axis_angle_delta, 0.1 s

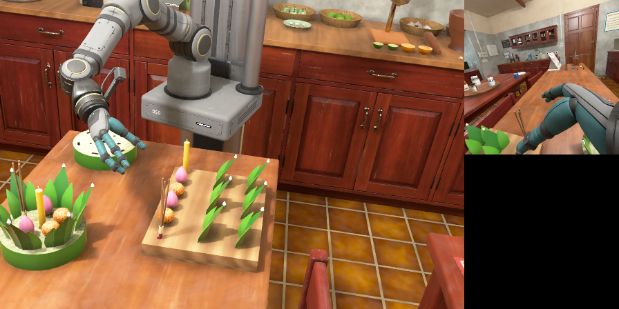R 660 184 197, -12 81 -57, 97 21 10, 81, tips 13 -10 103, 18 89 104, 3 90 105. Camera 1354 632 678, -82 -29 -49, -39 92 9

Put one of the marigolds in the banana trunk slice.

position: 0.0 0.6 -0.4; rotation: 0.56 -0.43 0.70 2.8; index: 0.0 0.0 0.0; middle: 0.0 0.0 0.0
